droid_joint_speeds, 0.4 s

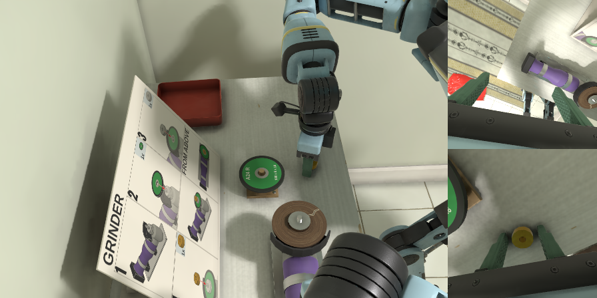R joints 120 54 -102 134 -101 81 -67, 372 -210 12, 0 0 -100, -53 -85 0, 52. L joints 141 45 -88 88 104 -106 46, 545 273 255, 0 0 -100, 0 -100 0, 110. Torso joints 336. Base. Camera 668 417 840, -10 -66 -75, -97 23 -7

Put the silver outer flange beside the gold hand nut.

[0.09, -0.01, 0.12, 0.02, 0.17, 0.10, 0.34, 0.53, 0.00, 0.00, 0.00, 0.00, 0.00, 0.00, 0.00, 0.00, 0.000, 0.000, 0.000, 0.000]
